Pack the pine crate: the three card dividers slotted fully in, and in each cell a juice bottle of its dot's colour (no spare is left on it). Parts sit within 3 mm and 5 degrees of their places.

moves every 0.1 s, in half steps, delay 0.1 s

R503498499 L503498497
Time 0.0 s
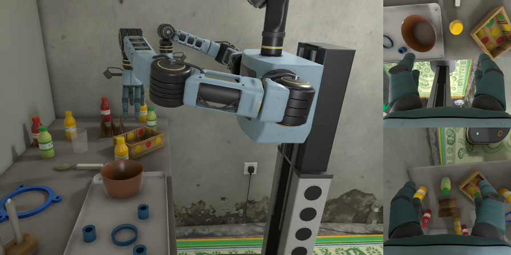C522 R468571575500600500503500400112t519434631i519566631m481566631r481434631e539540591 L449571477500600500497500600112t519566631i519434631m481434631r481566631e484533410

R503500499 L503500497
Re500494500 Le499496502
Re502490501 Le498490499
Re504486501 Le498484499
R503498497e504484499 Le499482497
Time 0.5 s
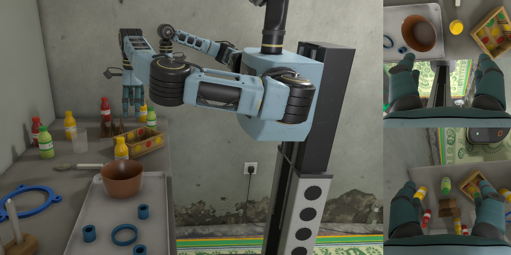C522 R468571575500600500503500400112t519434631i519566631m481566631r481434631e539539591 L449571477500600500496500600112t519566631i519434631m481434631r481566631e483531410

Re502484501 L503500499e498482499
R503496497 L503498499e500486500
Re502490501 Le499492502
hold
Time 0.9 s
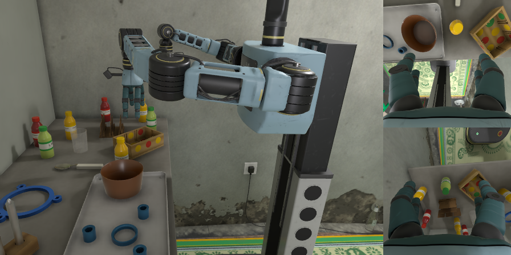C522 R468571575500600500503500400112t519434631i519566631m481566631r481434631e540538591 L449571477500600500497500600112t519566631i519434631m481434631r481566631e483529409

hold
hold
hold
R522510497 L493502485500512500500t500488500i500512500m500512500r500488500
R542526496 L484508473500524500500
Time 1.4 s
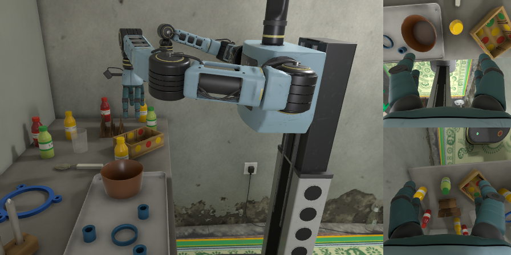C522 R468571575500600500503500400112t519434631i519566631m481566631r481434631e540538591 L449571477500600500497500600112t519566631i519434631m481434631r481566631e483529409

R570548494e550602486 L477512464500536500500t500489500i500511500m500511500r500489500
R589566494e576596479 L478512462502544501500t500489499i500510499m500510499r500490499
R603582493e601574475 L478512462501548503500t500489500i500511500m500511500r500489500
R604592489e615550471 L478510460499548502500t500489500i500511500m500511500r500489500
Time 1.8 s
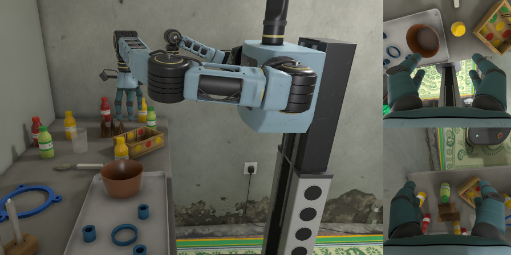C522 R477578574499600500503500400112t519434631i519566631m481566631r481434631e547552589 L446573472500600500514500599089t519552631i519447631m481447631r481553631e483530406

R597602484501500496500e613530469 L478510462499548502500t500488500i500512500m500512500r500488500
R587608483e605526462 L478510462500548500500t500488500i500511500m500511500r500489500
R576614479e595528456 L477512464500548500500t500488500i500511500m500511500r500489500
R566618475501500496500e577534451 L476512461500548500500t500488500i500512500m500512500r500488500
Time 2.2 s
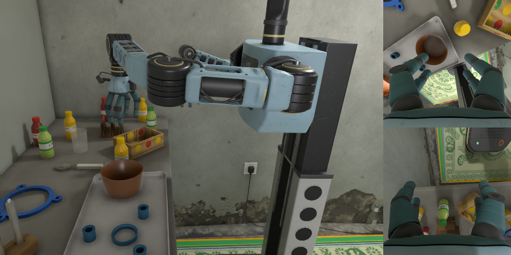C522 R495597572501600500503500400112t519434631i519566631m481566631r481434631e570561581 L441575465500600500545500589057t519535631i519462631m481462631r481538631e483531401

R555624471 L478512462500544500500t500495500i500512500m500512500r500488500
R544626467499500496500 L479512465502536501500t500495500i500505500m500505500r500495500
R534628464 L484508473502522501500t500497500i500506500m500506500r500494500
R526630463499500496500 Lt500496499i500505499m500505499r500495499
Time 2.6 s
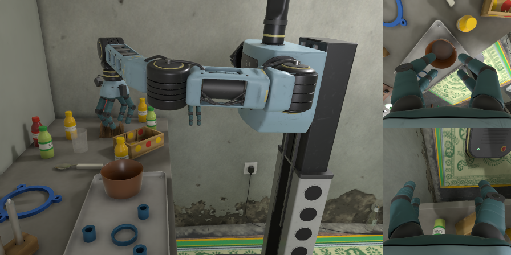C522 R504618567503600500503500400112t519434631i519566631m481566631r481434631e579565575 L437577459500600501565500576038t519527631i519472631m481472631r481528631e483532398

R522630463 Lt500492498i500512497m500512497r500488497
R520630463501500498500 Lt500497499i500504499m500504499r500496499
R519630460501500498500e479528493 Lt500501501i500499501m500499501r500501501
R519630460499500496500e472530496 Li500496501m500496501r500504501
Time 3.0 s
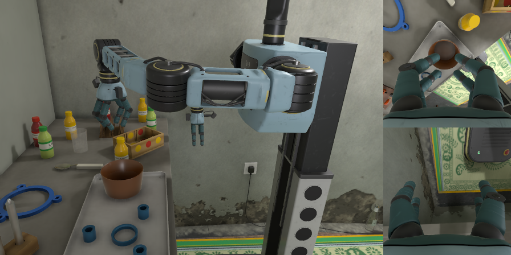C522 R507638562505600500503500400112t519434631i519566631m481566631r481434631e578568574 L436578458500600501567499574024t519520630i519480630m481480630r481520630e483532398

R525628460499500496500e472536488
R531628462499500496500 Lt500501500
R540624461499500496500
R547622459499500496500
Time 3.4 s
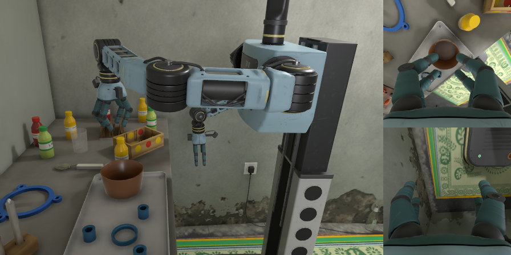C522 R512664555508600500503500400112t519434631i519566631m481566631r481434631e574576570 L436578458500600501567500574031t519524631i519476631m481476631r481524631e483532398

R556618457499500496500
R564614457501500496500
R573610458502500494500
R579606458502500494500
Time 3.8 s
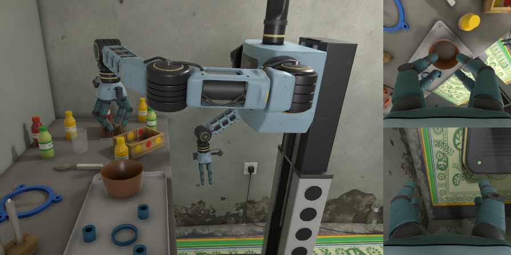C522 R521684548511599500503500400112t519434631i519566631m481566631r481434631e574584561 L436578458500600501567499574032t519524631i519476631m481476631r481524631e483532398

R585600459500500494500
R590594458500500494500
R596588458500500494500
R600586458501500492500
